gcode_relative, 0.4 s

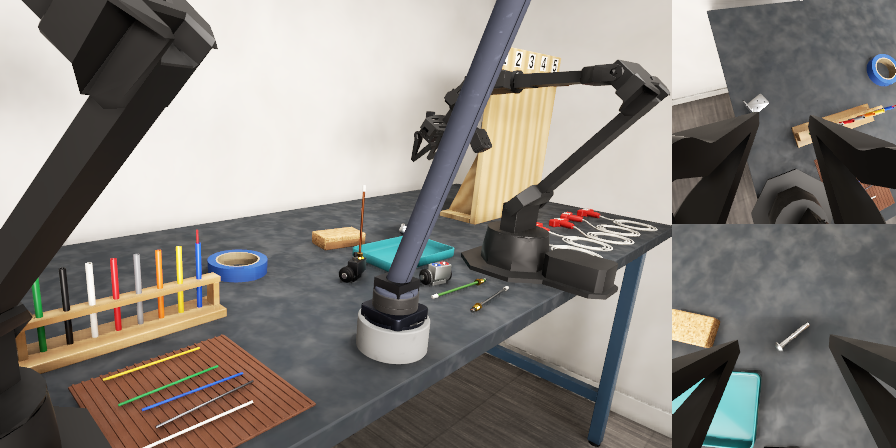R 320 -470 1000, 54 4 -84, 7 -100 -1, 66. L 269 485 1116, 48 -30 -83, -35 -93 13, 36. Camera -379 484 1140, 70 -67 -26, -68 -73 5

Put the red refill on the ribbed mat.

T2 G91 G1 X-13.3 Y-81.2 Z-29.4 A0.4 B-2.8 C-14.5 S30.0
